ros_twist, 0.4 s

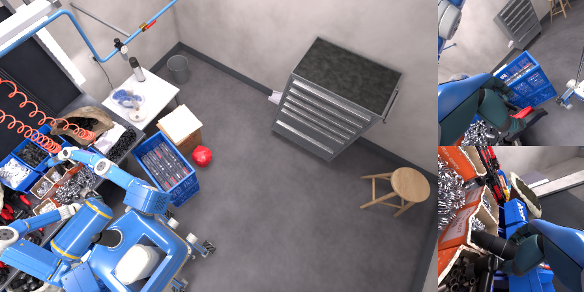R 844 -22 117, 55 9 -83, 33 89 32, 36, tips 15 20 124, 22 71 125, 4 71 124. L 416 12 96, 0 0 -100, 3 100 0, 54, tips 15 -12 124, 21 -81 126, 4 -82 125. Base. Camera -360 -236 1559, 25 -33 -91, -81 -59 -1

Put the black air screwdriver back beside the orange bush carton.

right_twist: {linear: {x: 0.000, y: 0.000, z: 0.000}, angular: {x: 0.00, y: 0.00, z: 0.00}}
right_gripper: {position: 0.021}
right_thumb: {thumb_x: 0.000, thumb_y: 0.000, thumb_z: 0.000}
right_index: {index_x: 0.000, index_y: 0.000, index_z: 0.000}
right_middle: {middle_x: 0.000, middle_y: 0.000, middle_z: 0.000}
left_twist: {linear: {x: 0.000, y: 0.000, z: 0.000}, angular: {x: 0.00, y: 0.00, z: 0.00}}
left_gripper: {position: 0.054}
left_thumb: {thumb_x: 0.000, thumb_y: 0.000, thumb_z: 0.000}
left_index: {index_x: 0.000, index_y: 0.000, index_z: 0.000}
left_middle: {middle_x: 0.000, middle_y: 0.000, middle_z: 0.000}
cmd_vel: {linear: {x: 0.000, y: 0.000}, angular: {z: 0.000}}
